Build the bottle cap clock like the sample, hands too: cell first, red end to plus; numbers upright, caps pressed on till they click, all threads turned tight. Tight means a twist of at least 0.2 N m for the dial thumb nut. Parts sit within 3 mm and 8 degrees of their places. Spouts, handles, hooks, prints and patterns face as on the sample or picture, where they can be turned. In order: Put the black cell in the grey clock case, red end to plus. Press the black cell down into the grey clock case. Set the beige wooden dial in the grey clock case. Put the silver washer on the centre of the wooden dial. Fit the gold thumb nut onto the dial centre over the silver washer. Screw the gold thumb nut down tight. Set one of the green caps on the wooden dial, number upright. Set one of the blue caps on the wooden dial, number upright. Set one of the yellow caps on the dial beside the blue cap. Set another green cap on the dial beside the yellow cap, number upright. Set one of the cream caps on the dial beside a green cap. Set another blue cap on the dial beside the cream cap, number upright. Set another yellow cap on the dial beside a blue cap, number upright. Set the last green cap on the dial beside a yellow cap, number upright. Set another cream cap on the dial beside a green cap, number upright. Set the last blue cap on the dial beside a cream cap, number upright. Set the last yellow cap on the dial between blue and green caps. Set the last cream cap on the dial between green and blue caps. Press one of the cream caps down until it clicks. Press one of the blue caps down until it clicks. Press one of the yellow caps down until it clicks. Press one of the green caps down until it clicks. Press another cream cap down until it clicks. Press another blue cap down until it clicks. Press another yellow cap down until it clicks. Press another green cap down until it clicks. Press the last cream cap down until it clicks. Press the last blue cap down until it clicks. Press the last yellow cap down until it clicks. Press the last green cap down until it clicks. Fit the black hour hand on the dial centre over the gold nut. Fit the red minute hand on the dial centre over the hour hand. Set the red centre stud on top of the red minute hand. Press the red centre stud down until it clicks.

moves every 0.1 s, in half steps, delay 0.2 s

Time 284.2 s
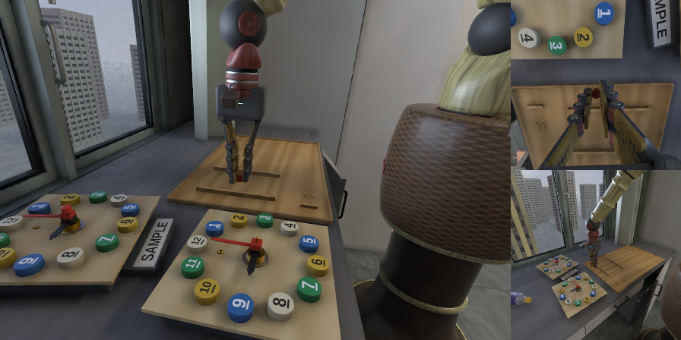C522 R492555375500600501401500516012e562408395

R529484386
R527488390
R523494401
R518506417
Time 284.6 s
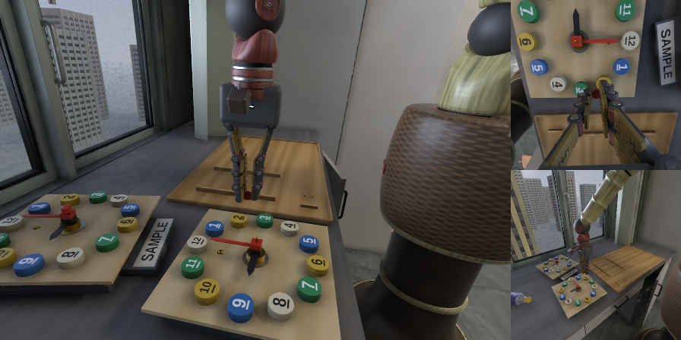C522 R498552351500600501401500515012e566408383

R514514445
R509518473
R503510493497498501500
hold
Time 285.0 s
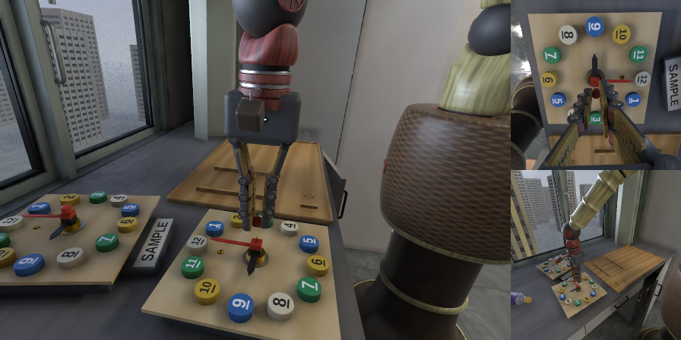C522 R501553333501600501401501515012e567412373

hold
hold
R504498500
R504502500
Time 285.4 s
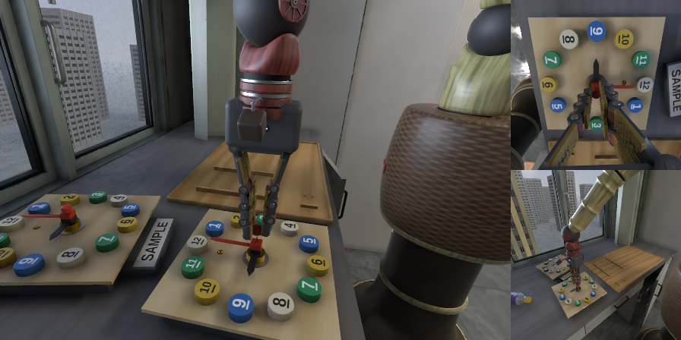C522 R501555332500600500401500515012e567413373

R504504501
R502504501
R502504501
R504506501
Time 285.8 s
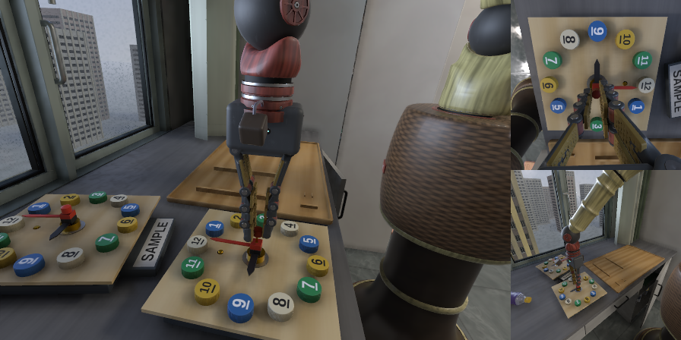C522 R502556332500600500401500515012e567413373

R504506501
R504506501
R504506501
hold
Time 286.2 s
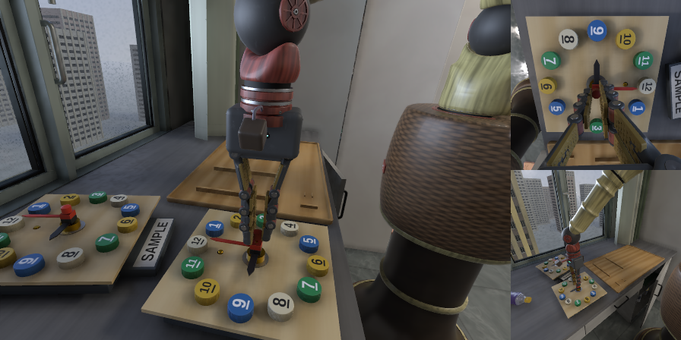C522 R501557332500600500401500515012e566414372

R504496501
hold
hold
hold
hold
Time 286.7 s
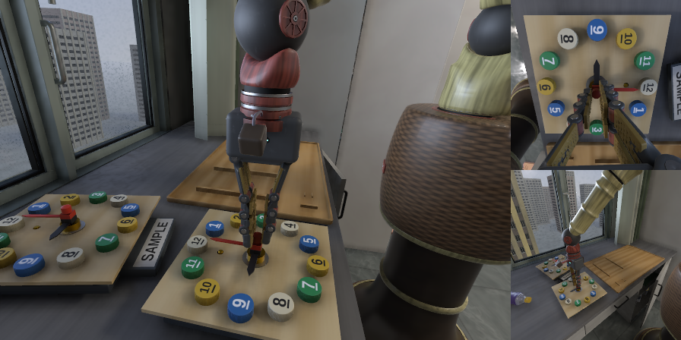C522 R501558332500600500401500515012e566415372

R504496501500500500510
R504496501500500500507
hold
hold
R502496501
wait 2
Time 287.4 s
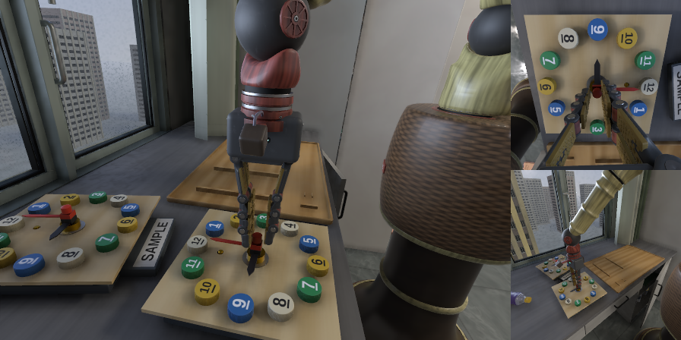C522 R502558332500600500401500515019e566415372

hold
R502488501
R502480501
R502478501
R502484501
